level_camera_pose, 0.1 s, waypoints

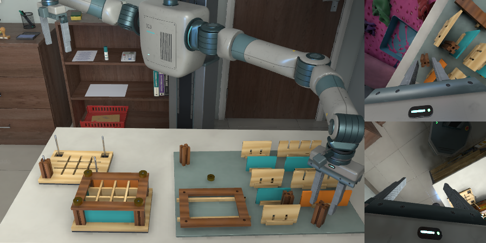R -509 490 1389, 0 100 0, 77 0 -63, 128. L 411 717 720, 0 100 0, -68 0 74, 46. Base. Camera 801, 1 52 85, 100 -1 0
R373622597500600500577500437128 L603679430500600500432500574046 B500500500

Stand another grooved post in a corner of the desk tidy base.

R373623597500600500577500437128 L603685430500600500432500573046
